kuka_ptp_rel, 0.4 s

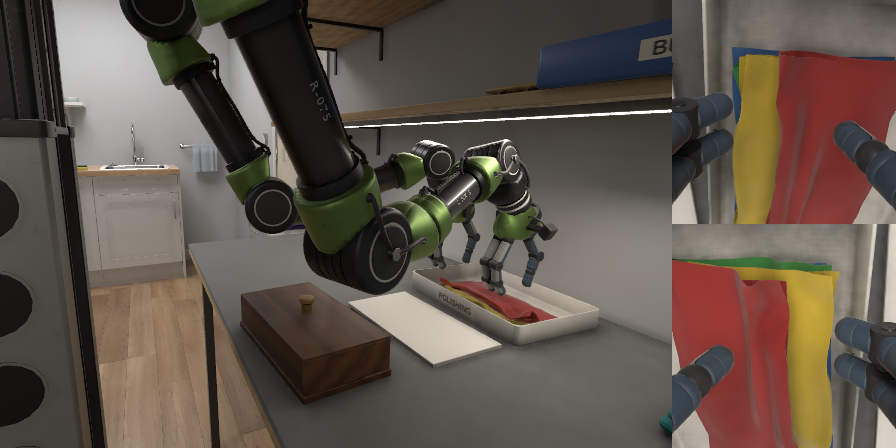R joints -18 21 89 -14 -72 -160, 639 -69 886, 2 0 -100, -100 5 -2, 59, tips 0 -38 145, 12 37 146, -12 37 146. L joints -13 21 89 -8 -70 -169, 649 103 886, 2 0 -100, 100 -4 2, 59, tips 0 38 146, 12 -38 147, -12 -37 146. Torso joints 617. Base. Camera 6 -589 1147, 44 88 -20, 90 -45 1

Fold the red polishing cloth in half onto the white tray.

R: PTP_REL {A1 0.56, A2 0.96, A3 -5.67, A4 0.29, A5 3.85, A6 0.46}
R: GRIP(59.2)
L: PTP_REL {A1 -0.03, A2 0.98, A3 -5.67, A4 -0.61, A5 3.64, A6 1.50}
L: GRIP(59.1)
